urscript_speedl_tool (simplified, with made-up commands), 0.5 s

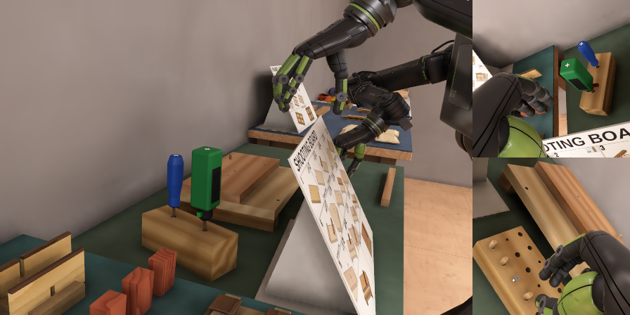R 307 319 1082, -11 99 -1, -98 -11 -18, 15, tips 15 32 125, 24 62 126, 6 62 125, -10 40 66, -21 39 60. L 127 87 679, 0 100 1, 100 0 1, 72, tips 15 -3 125, 21 -91 126, 4 -90 125, -12 -91 122, -28 -93 108. Base. Camera 408, 2 26 97, 100 -7 0

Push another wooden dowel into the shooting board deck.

right: speedl(in_tool([0.003, -0.004, 0.027, -0.01, 0.00, 0.00]), a=5)
right: rq_move(215)
right: set_thumb([0.000, 0.000, 0.000])
right: set_index([0.000, 0.000, 0.000])
right: set_middle([0.000, 0.000, 0.000])
right: set_ring([0.000, 0.000, 0.000])
right: set_little([0.000, 0.000, 0.000])
left: speedl(in_tool([0.000, 0.000, 0.000, 0.00, 0.00, 0.00]), a=5)
left: rq_move(63)
left: set_thumb([0.000, 0.000, 0.000])
left: set_index([0.000, 0.000, 0.000])
left: set_middle([0.000, 0.000, 0.000])
left: set_ring([0.000, 0.000, 0.000])
left: set_little([0.000, 0.000, 0.000])
set_base([0.000, 0.000, 0.000])
